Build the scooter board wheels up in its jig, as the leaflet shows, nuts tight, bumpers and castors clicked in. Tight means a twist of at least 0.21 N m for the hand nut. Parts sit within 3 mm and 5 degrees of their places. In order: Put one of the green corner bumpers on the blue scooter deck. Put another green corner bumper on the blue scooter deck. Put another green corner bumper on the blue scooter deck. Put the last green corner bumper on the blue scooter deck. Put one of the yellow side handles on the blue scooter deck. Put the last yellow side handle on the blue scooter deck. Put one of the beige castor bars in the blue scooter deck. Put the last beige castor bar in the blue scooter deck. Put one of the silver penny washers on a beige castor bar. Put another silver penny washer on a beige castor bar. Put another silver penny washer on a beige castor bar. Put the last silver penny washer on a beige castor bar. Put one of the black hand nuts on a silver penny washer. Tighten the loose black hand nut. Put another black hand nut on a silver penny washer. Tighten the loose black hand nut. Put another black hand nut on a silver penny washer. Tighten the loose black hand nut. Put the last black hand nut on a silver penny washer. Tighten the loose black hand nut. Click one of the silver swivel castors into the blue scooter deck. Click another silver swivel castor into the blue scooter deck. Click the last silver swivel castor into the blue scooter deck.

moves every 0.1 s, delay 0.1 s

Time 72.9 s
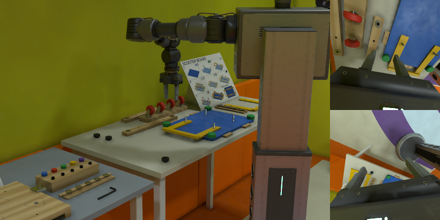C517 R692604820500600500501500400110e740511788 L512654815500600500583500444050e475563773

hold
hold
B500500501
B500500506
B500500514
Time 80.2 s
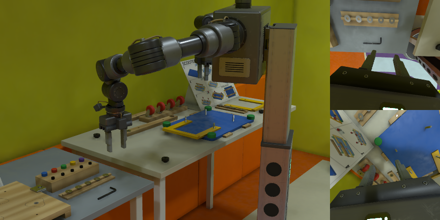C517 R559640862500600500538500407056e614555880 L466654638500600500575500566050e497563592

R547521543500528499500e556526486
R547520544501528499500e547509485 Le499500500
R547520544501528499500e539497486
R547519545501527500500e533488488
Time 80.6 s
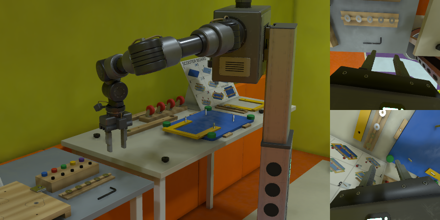C517 R577648879501600499500499400056e633561875 L466654638500600500575500566050e497563592

R547518545501526500500
R546518544501525500500
R545519545501523500500
R545519545501522500500
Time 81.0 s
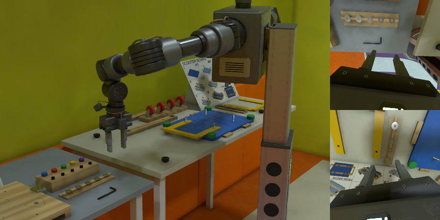C517 R596656897500600499466499406056e642558871 L466654638500600500575500566050e497563592

R545519545501520500500e502503499 Le500499500
R545519544501518500500e496506502
R544519543501515500500
R542519542501511500500
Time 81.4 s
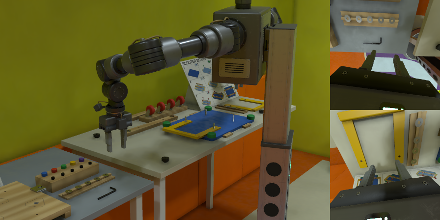C517 R614664915500600499443499418056e640560872 L466654638500600500575500566050e497563592

R537519538501507500500
R531517533
R523515525e470505512
R515513518
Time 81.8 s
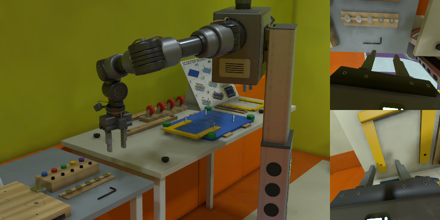C517 R627670928500600499438500422056e629562876 L466654638500600500575500566050e497563592

R507510509
R502507504
R500504501
hold
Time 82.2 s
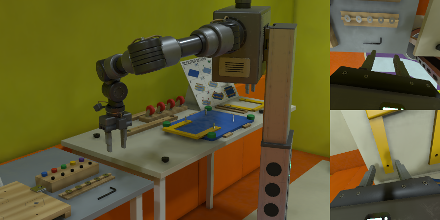C517 R629673930500600500438500422056e625564877 L466654638500600500575500566050e497562592

hold
hold
R496504501500499500500
R493509502
R492517503
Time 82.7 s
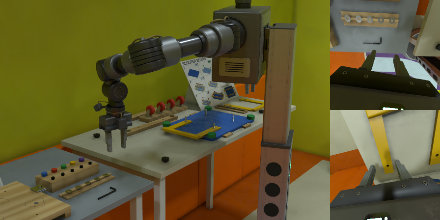C517 R629675931500600500439500421056e622565878 L466654638500600500575500566050e497562592

R494523502
R498524500e488523500
R500522499e494522497
R501515499501500501500e499516498
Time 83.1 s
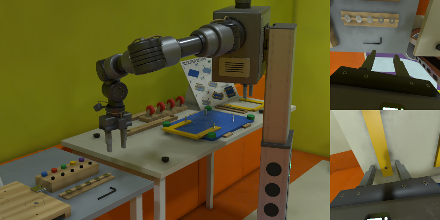C517 R626683931501600499439500421056e617573878 L465654638500600500575500566050e497563592

R501509499e500509498
hold
R500501500
hold
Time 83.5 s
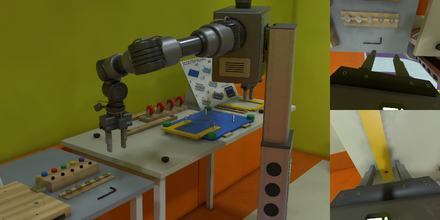C517 R627686931500600500439500421056e617576878 L466654638500600500575500566050e497563592

hold
hold
R500500500500500500469
hold
hold
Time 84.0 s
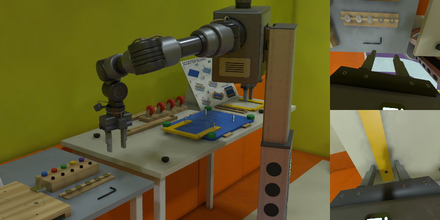C517 R627686931500600500439500421038e617576878 L466654638500600500575500566050e497563592

hold
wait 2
R500495500500499500500
R500486500
R498474496500496500500
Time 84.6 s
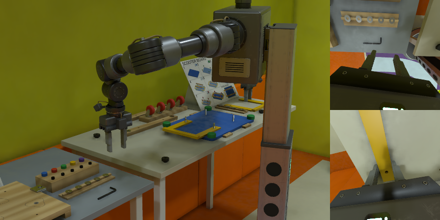C517 R627686931500600501440500420035e617573878 L466654638500600500575500566050e497563592

R492465488499491500500
R483463474499485500500
R473466460498479500500e538463489 Le499500500
R466472451498473500500
